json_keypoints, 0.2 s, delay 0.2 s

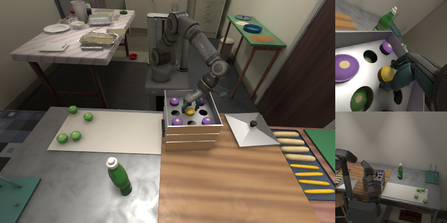R 479 148 1057, 0 0 -100, 31 -95 0, 31, tips 13 8 104, 13 67 105, 5 38 54. Base. Camera 959 38 1554, -69 2 -73, -2 100 4
{"arm": {"points": [478.6, 148.4, 1176.6, 470.5, 172.5, 1056.5, 486.5, 123.6, 1056.6], "thumb": [13.0, 8.3, 104.4], "index": [12.6, 66.8, 105.3], "middle": [5.3, 37.9, 54.1]}, "base": [0.0, 0.0, 0.000]}

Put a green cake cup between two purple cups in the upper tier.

{"arm": {"points": [478.7, 148.3, 1176.6, 469.6, 175.4, 1056.5, 487.5, 120.7, 1056.6], "thumb": [13.0, 4.9, 104.4], "index": [12.6, 73.5, 105.3], "middle": [5.3, 36.7, 61.3]}, "base": [0.0, 0.1, 0.000]}
